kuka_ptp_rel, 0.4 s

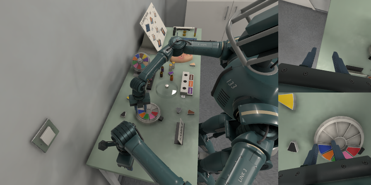R joints 95 1 -109 66 -78 75 -48, 513 33 840, 0 0 -100, -94 -35 0, 39. L joints 100 67 -88 98 -85 100 -148, 450 368 971, 0 0 -100, 0 -100 0, 47. Torso joints 325. Base. Camera 305 584 1620, 24 -64 -73, -96 -26 -9

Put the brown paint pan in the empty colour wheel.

R: PTP_REL {A1 0.51, A2 0.12, A3 0.32, A4 0.23, A5 0.25, A6 0.47, A7 0.06}
R: GRIP(48.1)
